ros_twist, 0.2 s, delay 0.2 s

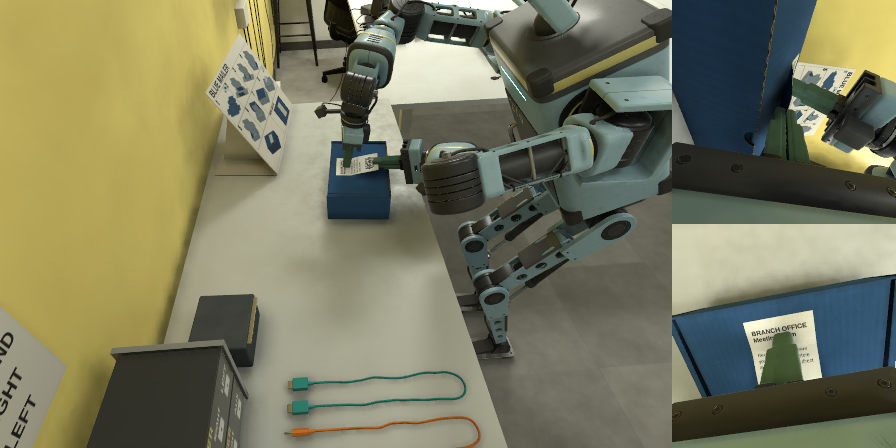R 563 12 893, 14 1 -99, -1 -100 -1, 0. L 481 24 898, 92 -33 -22, 23 0 97, 0. Base. Camera 588 888 1527, 1 -71 -70, -100 2 -3

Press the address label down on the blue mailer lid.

right_twist: {linear: {x: 0.000, y: 0.000, z: 0.000}, angular: {x: 0.00, y: 0.00, z: 0.00}}
right_gripper: {position: 0.000}
left_twist: {linear: {x: -0.032, y: 0.008, z: 0.007}, angular: {x: 0.00, y: 0.00, z: 0.00}}
left_gripper: {position: 0.009}
cmd_vel: {linear: {x: 0.000, y: 0.000}, angular: {z: 0.00}}
